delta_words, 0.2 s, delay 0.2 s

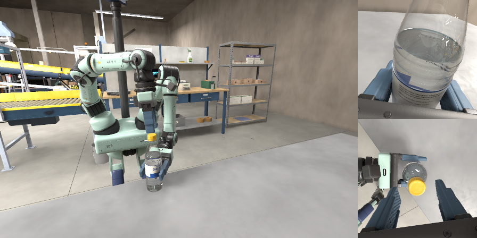R -97 184 571, 9 99 -9, 2 -9 -100, 57. L -103 356 549, -25 24 -94, -97 0 26, 64. Camera 1228, 0 26 96, 100 1 0

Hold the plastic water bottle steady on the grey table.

R down 26 tipaway 5 tipleft 5 close 12 L down 1 tipaway 0 close 4
